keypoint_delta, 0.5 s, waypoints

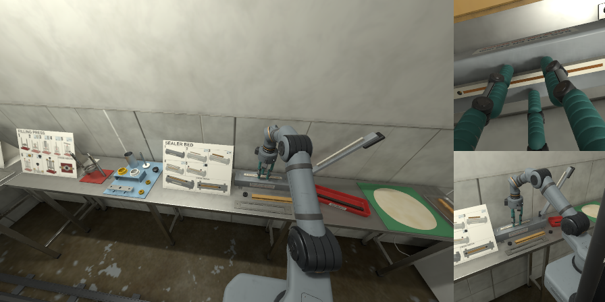R 220 692 624, 0 100 0, -92 0 -38, 42. Camera 776, 0 63 78, 100 0 0

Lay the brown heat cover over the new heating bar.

R528479423508501502493501494
